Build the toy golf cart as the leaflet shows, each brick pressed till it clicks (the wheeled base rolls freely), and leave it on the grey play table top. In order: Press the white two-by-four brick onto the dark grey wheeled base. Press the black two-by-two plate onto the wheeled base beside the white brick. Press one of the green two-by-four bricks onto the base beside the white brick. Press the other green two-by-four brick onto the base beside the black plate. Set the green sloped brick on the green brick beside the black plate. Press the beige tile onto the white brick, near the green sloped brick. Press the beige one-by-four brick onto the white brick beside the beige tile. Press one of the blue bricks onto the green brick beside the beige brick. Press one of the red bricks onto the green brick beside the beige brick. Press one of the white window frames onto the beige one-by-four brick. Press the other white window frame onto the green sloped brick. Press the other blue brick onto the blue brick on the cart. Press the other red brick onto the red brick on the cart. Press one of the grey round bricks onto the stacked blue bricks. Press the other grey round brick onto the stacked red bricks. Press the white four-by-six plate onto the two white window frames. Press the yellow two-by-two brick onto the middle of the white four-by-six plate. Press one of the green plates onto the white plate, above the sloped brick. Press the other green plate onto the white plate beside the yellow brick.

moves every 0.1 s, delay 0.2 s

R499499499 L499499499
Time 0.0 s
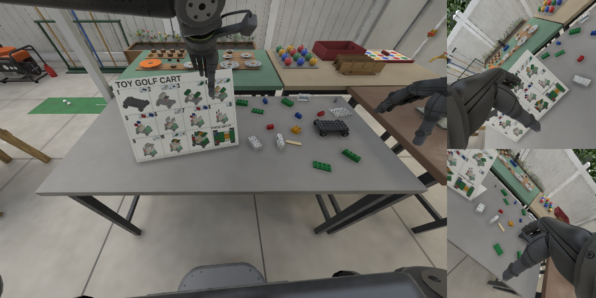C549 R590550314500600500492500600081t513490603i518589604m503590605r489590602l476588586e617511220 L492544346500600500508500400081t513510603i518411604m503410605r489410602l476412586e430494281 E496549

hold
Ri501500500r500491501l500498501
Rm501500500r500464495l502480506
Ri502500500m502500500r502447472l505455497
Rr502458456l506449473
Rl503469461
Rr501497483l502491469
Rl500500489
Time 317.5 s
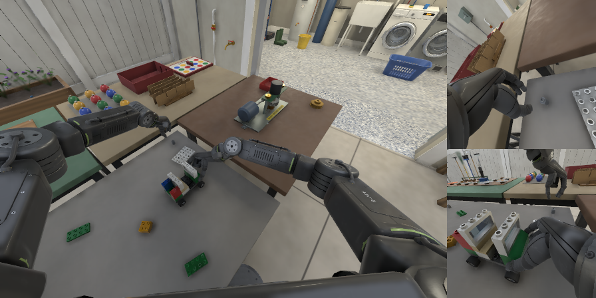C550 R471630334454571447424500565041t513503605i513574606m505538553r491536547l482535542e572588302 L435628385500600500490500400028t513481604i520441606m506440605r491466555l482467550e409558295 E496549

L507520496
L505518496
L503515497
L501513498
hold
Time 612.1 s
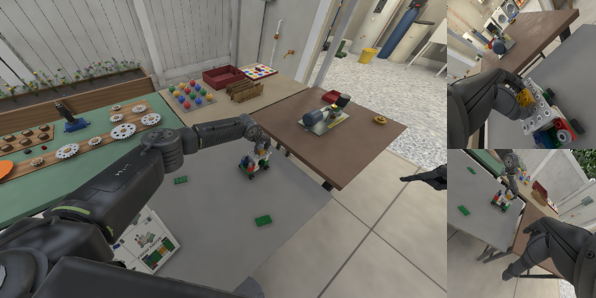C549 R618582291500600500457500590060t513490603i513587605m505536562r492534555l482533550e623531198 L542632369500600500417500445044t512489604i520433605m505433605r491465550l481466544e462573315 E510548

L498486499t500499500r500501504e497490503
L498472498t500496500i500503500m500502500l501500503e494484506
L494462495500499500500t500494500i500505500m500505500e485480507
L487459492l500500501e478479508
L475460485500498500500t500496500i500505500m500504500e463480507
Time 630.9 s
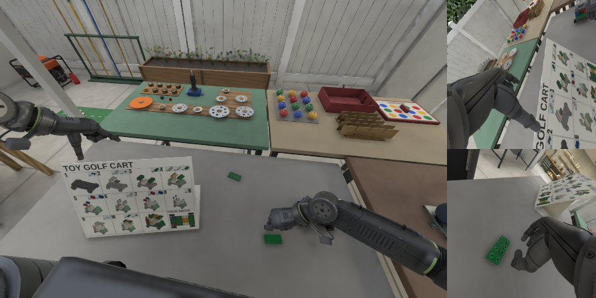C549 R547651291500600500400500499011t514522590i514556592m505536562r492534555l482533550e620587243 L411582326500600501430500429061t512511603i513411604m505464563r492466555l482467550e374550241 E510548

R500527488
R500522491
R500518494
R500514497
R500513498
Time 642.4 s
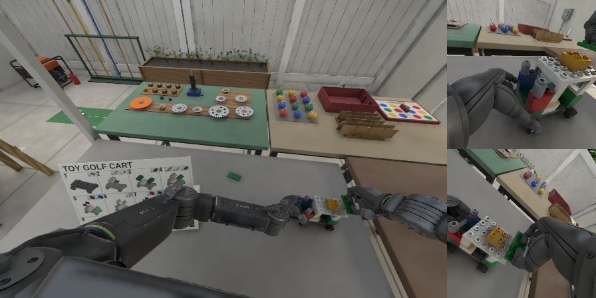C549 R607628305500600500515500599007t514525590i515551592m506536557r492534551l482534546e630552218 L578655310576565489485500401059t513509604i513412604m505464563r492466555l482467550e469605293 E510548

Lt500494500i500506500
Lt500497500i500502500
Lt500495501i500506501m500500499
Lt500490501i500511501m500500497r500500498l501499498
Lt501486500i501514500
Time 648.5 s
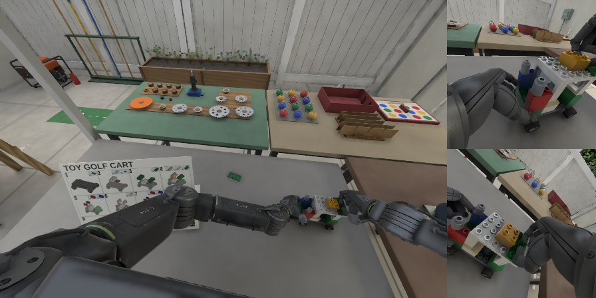C549 R605635306500600500515500599004t515527588i515551591m506536558r492534551l482534546e630558221 L578654310576565489485500401041t513497605i513426606m506462553r491465547l482465543e469605293 E510548

R498500499500500500500t499495502i499506500l500500502
Rt499495502r500500502
R499498499l500499502
R498487499500498500500t500496502
R494475500500495500500t500498501
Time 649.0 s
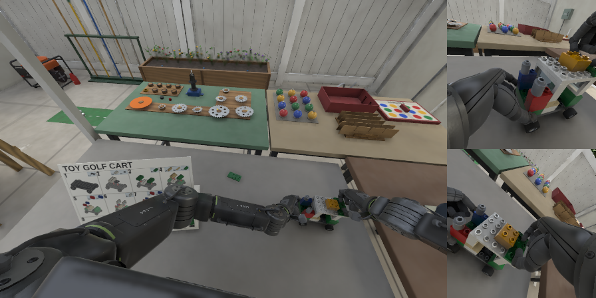C549 R604635306500600500515500599012t514522590i514557591m506536562r492534555l482533549e630558221 L578654310576565489485500401041t512497605i513426606m506462553r491465547l482465543e469605293 E510548

R481469503500490500500t500501500
R466473506500485500500
R451481510500482500500
R442487513500481500500
R437491514500481500500e496532530
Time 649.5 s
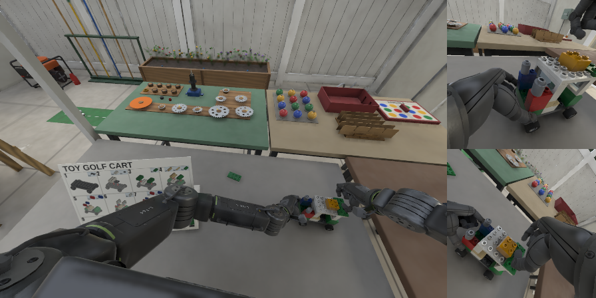C549 R592624308500600499496501600012t514522591i514557591m506536562r492534555l482533550e630557222 L578654310576565489485500401041t512497605i513426606m506462553r491465547l482465543e469605293 E510548

R435493514500480501500e492535536
R435495516500480500500e488536542
R436497518500479500500
R437502522501479500500
R439507525501479501500
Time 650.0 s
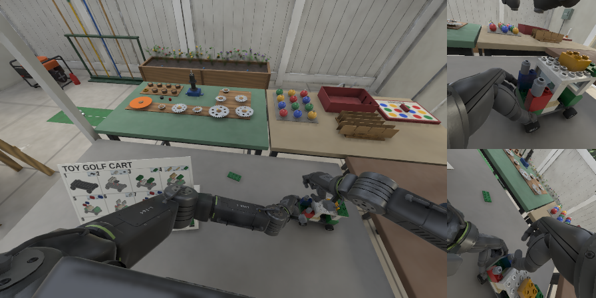C549 R565622315501600499467501594012t514522591i514557591m506536562r492534555l482533550e626573238 L578654310576565489485500401041t512497605i513426606m506462553r491465547l482465543e469605293 E510548

R442512530501479501500
R446516533500479500500
R450521536500479500500
R454525539500480500500
R458529541501480501500
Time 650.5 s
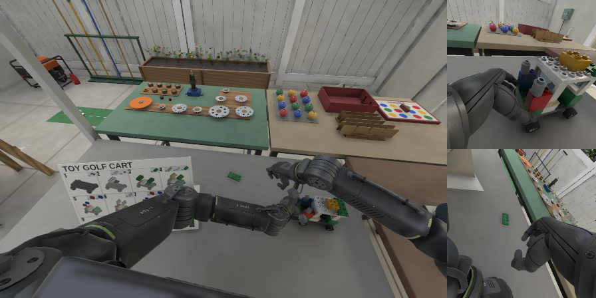C549 R541629329501600499439501579012t514522591i514557591m506536562r492534555l482533550e612586259 L578654310576565489485500401041t512497605i513426606m506462553r491465547l482465543e469605293 E510548

R460531542501481501500
R462532543501481500500
R463531542501481500500
R466530540501482500500
R469527536501485500500
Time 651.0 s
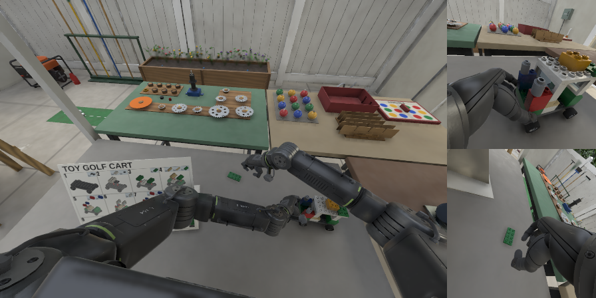C549 R526641346500600499420501560012t514522591i514557591m506536562r492534555l482533550e593591277 L578654310576565489485500401041t512497605i513426606m506462553r491465547l482465543e469605293 E510548

R475522529501488500500
R481516522502491500500
R490510513
R496505506501498500500 Lt502487500r500499499
hold
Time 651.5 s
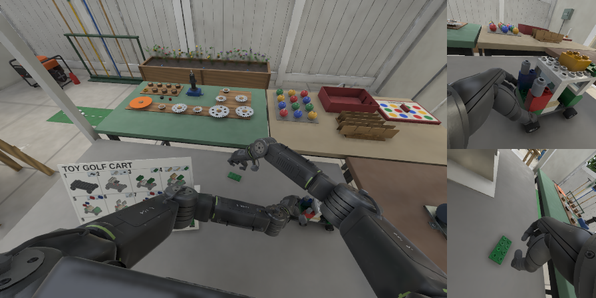C549 R515650358500600500410501544012t514522591i514557591m506536562r492534555l482533550e573592287 L578654310576564489485500401041t512497605i513426606m506462553r491465547l482465543e470605292 E510548

hold
hold
hold
hold
R499499498
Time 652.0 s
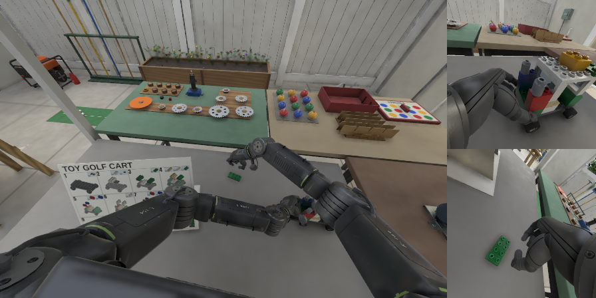C549 R515650359501600500410501544012t514522591i514557591m506536562r492534555l482533550e572592287 L578654310576564489485500401041t513497605i513426606m506462553r491464547l482465543e470605293 E510548

hold
R498499498
R499499499
R499499499
hold
hold
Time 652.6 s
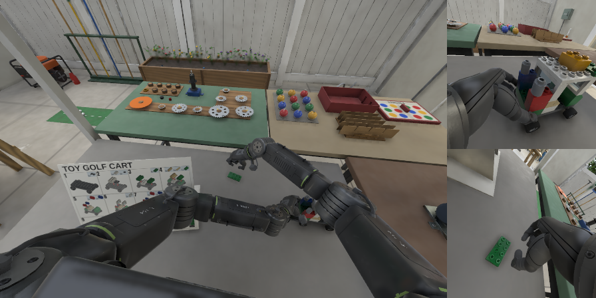C549 R515650358501600500410501544012t514522591i514557591m506536562r492534555l482533550e572592287 L578654310576564489485500401041t513497605i513426606m506462553r491464547l482465543e470605293 E510548

R498511495
R496522491
R495528488500499501500
R496525489
R497520492
R498516495
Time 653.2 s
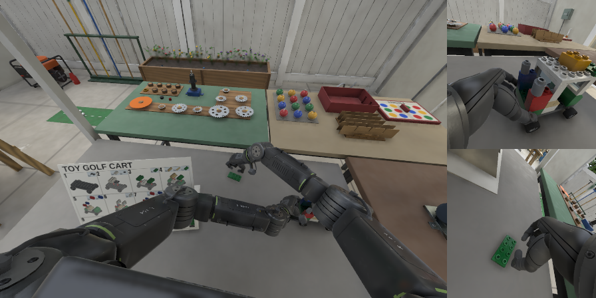C549 R514657356500600500410500543012t514522591i514557591m506536562r492534555l482533550e570595285 L578654310576564489485500401041t513497605i513426606m506462553r491464547l482465543e470605293 E510548

R499514497
R499512498
hold
hold
R500503499i500500501
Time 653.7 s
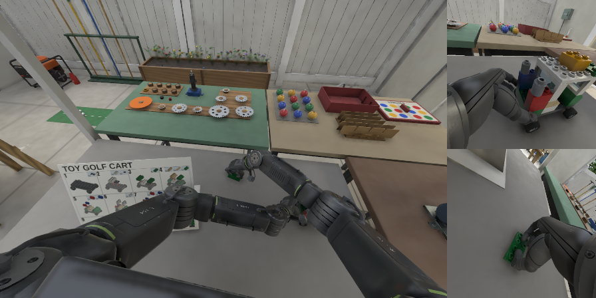C549 R513664355499600500410500543011t514522590i514556591m506536562r492534555l482533550e568597284 L578654310576565489485500401041t513497605i513426606m506462553r491464547l482465543e470605293 E510548

Rt500499500i500498501
Ri500496501
Ri500496501
Ri501496501
Ri501495500
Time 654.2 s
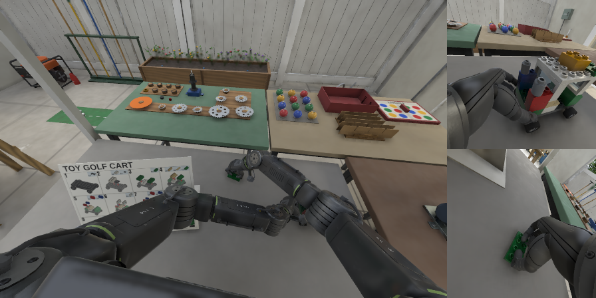C549 R513664355499600500410500543010t514522590i515553591m506536562r492534555l482533550e567597285 L578654310576564489485500401041t513497605i513426606m506462553r491464547l482465543e470605293 E510548

Ri501495500
Rt500501500i500499499
Rt500503500i500498499m500500498r500500498l501500499
Rl501500498
R500501498m500500497r500500497
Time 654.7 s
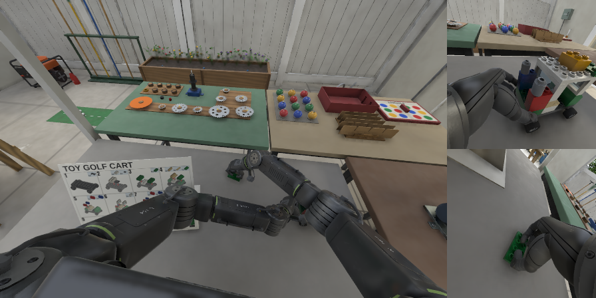C549 R514664355500600500410500543008t515523590i515551592m506536561r492534554l482533549e567597285 L578654310576565489485500401041t513497605i513426606m506462553r491464547l482465543e470605293 E510548

R499500499l500500498
R499499499
Rm500500498r500501498l500501499
hold
hold
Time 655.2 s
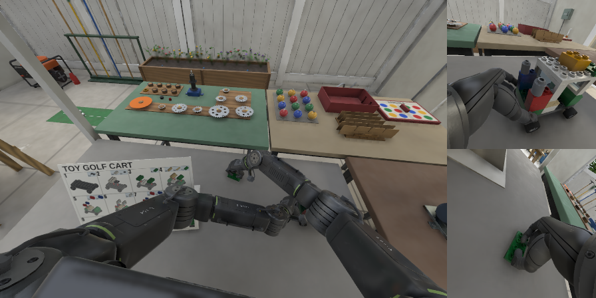C549 R514664355500600500410500543008t515523591i515551592m506536559r492534552l482533547e568597284 L578654310576564489485500401041t513497605i513426606m506462553r491464547l482465543e470605293 E510548

hold
hold
R500487498501502500500e511494502
R502474498501505500500e521491502
R508467497500509500500t500502499i501496499e529490499
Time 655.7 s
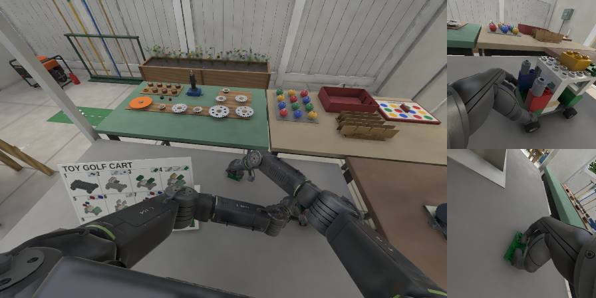C549 R514663355500600500410500543007t515524591i515551592m506536557r492535551l482534547e569597284 L578654310576564489485500401041t513497605i513426606m506462553r491464547l482465543e470605293 E510548

R515468496500511500500
R523471495500513500500
R529472494500514500500t500502499
R536472492499516500500
R541471491499518500500
